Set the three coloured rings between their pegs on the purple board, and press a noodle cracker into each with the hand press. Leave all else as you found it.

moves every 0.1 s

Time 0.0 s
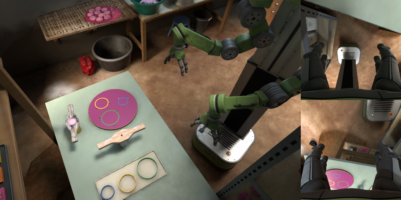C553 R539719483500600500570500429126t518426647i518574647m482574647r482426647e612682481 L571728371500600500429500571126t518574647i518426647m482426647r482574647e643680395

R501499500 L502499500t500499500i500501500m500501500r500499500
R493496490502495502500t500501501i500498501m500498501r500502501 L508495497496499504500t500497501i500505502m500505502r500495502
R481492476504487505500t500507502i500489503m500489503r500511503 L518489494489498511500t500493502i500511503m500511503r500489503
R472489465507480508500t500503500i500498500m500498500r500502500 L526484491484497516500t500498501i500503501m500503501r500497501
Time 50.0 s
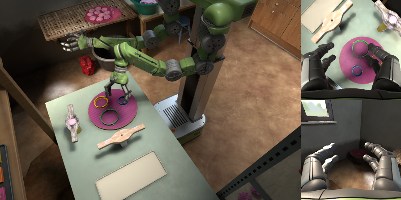C553 R363698517400500504504500600069t518457647i518543646m482542646r482458646e499707536 L454712414482586453407500536083t518550646i518451647m482450646r482550647e531697452

R502521500e499522500 L501521500e499522499
R502521500e499522500 L502521500e499522500
R501521500e499522499 L502522500e499522500
R501520500e498522499 L501521500e499522500
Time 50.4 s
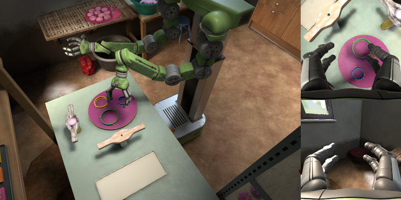C553 R363708517400500504504500600069t518457647i518543646m482542646r482458646e500716536 L455721414482586453407500536083t518550646i518451647m482450646r482550647e531706452

R501521500e499522499 L501522500e499522500
R501520499e499522499 L501520500e499521500
R502521499e499522499 L501521500e499522500
R502521500e499522500 L501521500e499522500
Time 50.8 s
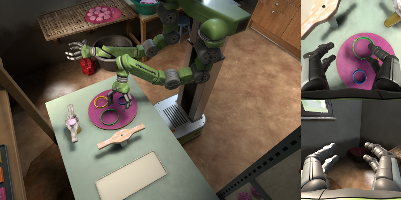C553 R364717516400500504504500600069t518457647i518543646m482542646r482458646e499725536 L454730414482586453407500536083t518550646i518451647m482450646r482550647e531715452

R501521500e499522500 L502521500e499522500
R501517500e498520500 L502518500e498520499
R501512500e499517499 L501513500e497516499
R502506500e499510500 L501506500e498509499
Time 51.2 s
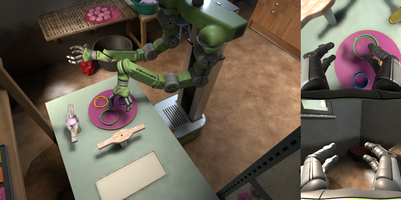C553 R363724516400500504504500600069t518457647i518543646m482542646r482458646e499734536 L454737414482586453407500536083t518550646i518451647m482450646r482550647e531724452

hold
hold
hold
hold
hold
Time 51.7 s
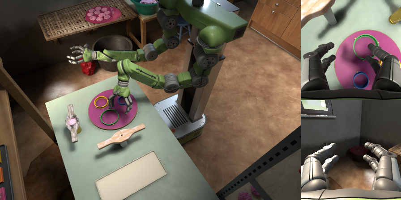C553 R364724517400500504504500600069t518457647i518543646m482542646r482458646e499734536 L455737414482586453407500536083t518550646i518451647m482450646r482550647e531724452

L505501496495491509500t500499500i500501500m500502500r500498500
L510502493489483519500t500495500i500507500m500508500r500492500
L513503492486479523500t500498500i500502500m500502500r500498500
L512502492486478524500t500496500i500505500m500505500r500495500
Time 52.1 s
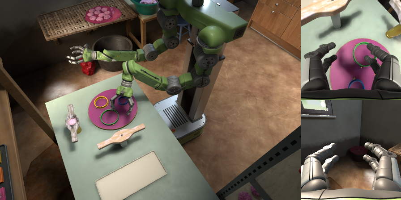C553 R364724516400500504504500600069t518457647i518543646m482542646r482458646e499734536 L457738411475575439403483519076t518547646i518454647m482454647r482545647e537733455

R501499500 L511503492486478523500i500504500m500504500r500496500
L510504491486479523500i500505500m500505500r500495500
L510503491486479523500t500497500i500505500m500505500r500495500
L510503491486478524500t500495500i500505500m500505500r500495500
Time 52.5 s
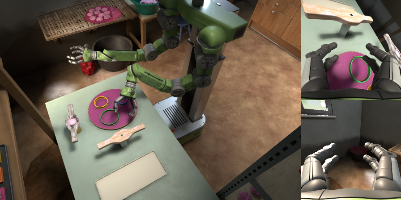C553 R363724516400500504504500600069t518457647i518543646m482542646r482458646e499734536 L461738407476552418412453496069t518544646i518459647m482459647r482541647e544743458

L510503492486478524500t500495500i500505500m500505500r500495500
L510503491486478523500t500495500i500505500m500505500r500495500
L509503491486478523500t500495500i500505500m500505500r500496500
L509503490486478524500t500495500i500505500m500505500r500495500
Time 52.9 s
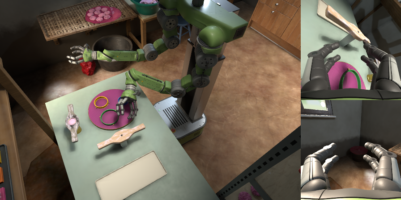C553 R364724517400500504504500600069t518457647i518543646m482542646r482458646e499734536 L465739403491528404436425484057t518538646i518464647m482464647r482535647e544746460

L509502490486478524500t500495500i500504500m500504500r500496500
R501499500 L510502490486478523500t500495500i500505500m500505500r500495500
L510502490486479523500t500495500i500505500m500504500r500496500
L509502490486479523500t500495500i500506500m500505500r500495500
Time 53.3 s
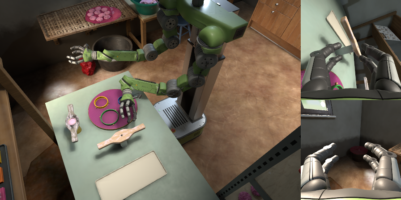C553 R363724517400500504504500600069t518457647i518543646m482542646r482458646e499734536 L470739399515509401469406487046t518531646i518470647m482469647r482531647e537745459

L509502489487479524500t500495500m500505500r500495500
L508501489488480522500t500498500i500504499m500504499r500496499
L505500493492487514500t500494499i500510498m500509498r500491498
Lt500499500i500503500m500502500r500498500
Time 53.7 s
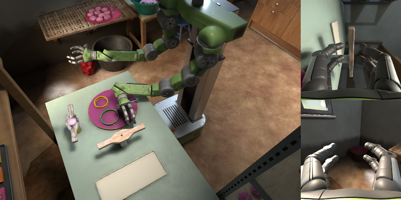C553 R363724516400500504504500600069t518457647i518543646m482542646r482458646e499734536 L473740395539500408499400500035t518527646i518476646m482475646r482525646e526740456

Li500498501m500499501r500501501
Li500495501
L503499498t500499500i500498500m500499500r500501500
L509499486t500499500
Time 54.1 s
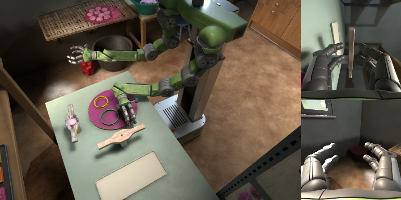C553 R364724517400500504504500600069t518457647i518543646m482542646r482458646e499734536 L473740395539500408500400500035t518526646i518475647m482475647r482525647e526740456

L515498473
L517498469
L514499473t500498500i500503500m500502500r500498500
L509499483t500496500i500505500m500504500r500496500
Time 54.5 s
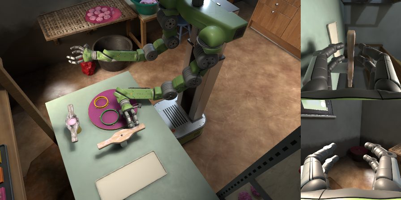C553 R364724516400500504504500600069t518457647i518543646m482542646r482458646e499734536 L479739384540500408500400500033t518525646i518476646m482476646r482524646e530742452

L504499492t500496500
L502499498t500496500i500505500m500504500r500496500
Lt500496500i500505500m500504500r500496500
Lt500496500i500505500m500504500r500496500
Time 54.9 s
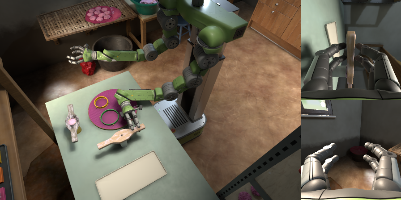C553 R363724517400500504504500600069t518457647i518543646m482542646r482458646e499734536 L480739382539500408500400500022t518519646i518481647m482480646r482520646e531743451

Lt500496500i500505500m500504500r500496500
Lt500496500i500505500m500504500r500496500
Lt500496500i500501500m500504500r500496500
Lt500501500m500504500r500499500
